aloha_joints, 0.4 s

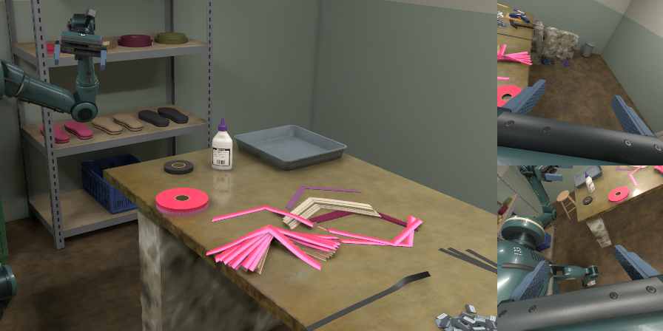R joints 82 35 -37 101 -55 89 -6, 375 -62 407, -20 81 -55, 96 5 -28, 110. L joints -2 59 69 127 -77 91 8, 330 402 379, 84 -39 -37, -37 -92 14, 110. Torso joints 294. Camera 1896 -177 705, -75 56 -36, 59 81 3
[-0.038, 1.028, 1.196, 2.215, -1.350, 1.591, 0.133, 1.00, 1.429, 0.619, -0.652, 1.760, -0.955, 1.562, -0.110, 1.00, 0.294]

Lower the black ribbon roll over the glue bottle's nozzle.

[-0.146, 0.835, 1.267, 2.232, -1.588, 1.674, 0.026, 1.00, 1.430, 0.619, -0.652, 1.760, -0.956, 1.562, -0.110, 1.00, 0.294]
